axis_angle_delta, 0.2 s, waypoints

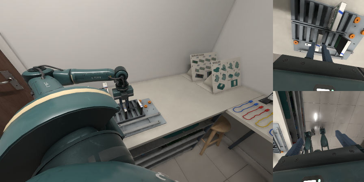R 397 -124 313, 0 0 -100, 0 -100 0, 110. L 260 445 132, 0 0 -100, 96 -28 0, 23. Base. Head 54 36. Camera 81 71 533, 48 65 -59, 81 -59 0

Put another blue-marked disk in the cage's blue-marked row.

right position: 0.0 0.0 0.0
left position: 0.0 0.1 -0.2; rotation: -0.89 0.02 -0.45 0.1
base: 0.0 0.0 0.0
head: -0.1 0.0
